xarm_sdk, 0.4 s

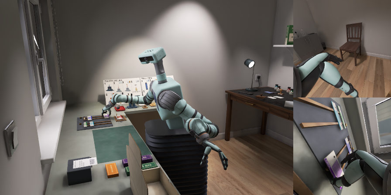R 521 -463 21, 9 -41 -91, 98 21 0, 31, tips 13 9 105, 13 69 105, 5 36 63. L -48 628 116, 23 52 -82, 91 -42 -2, 81, tips 13 10 103, 18 -89 104, 3 -90 105. Base. Camera 316 1463 649, -9 -97 -24, -100 9 -2
right.set_servo_cartesian([520.9, -463.1, 21.3, -179.9, 24.6, 102.1])
right.set_gripper_position(326)
right.move_thumb(12.8, 9.2, 104.6)
right.move_index(13.1, 69.3, 105.5)
right.move_middle(5.1, 36.3, 62.7)
left.set_servo_cartesian([-47.6, 627.7, 116.2, -178.5, -34.8, 64.2])
left.set_gripper_position(850)
left.move_thumb(12.7, 10.3, 103.3)
left.move_index(17.8, -89.0, 104.3)
left.move_middle(3.4, -89.5, 105.2)
base.move(0.0, 0.0, 0.0)

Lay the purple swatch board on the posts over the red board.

right.set_servo_cartesian([521.7, -462.5, 15.3, -179.9, 24.6, 102.2])
right.set_gripper_position(276)
right.move_thumb(12.7, 14.2, 104.6)
right.move_index(13.1, 64.3, 105.5)
right.move_middle(5.1, 36.2, 62.1)
left.set_servo_cartesian([-47.9, 627.7, 116.2, -178.5, -34.8, 64.2])
left.move_thumb(12.7, 10.2, 103.3)
left.move_middle(3.4, -89.4, 105.3)
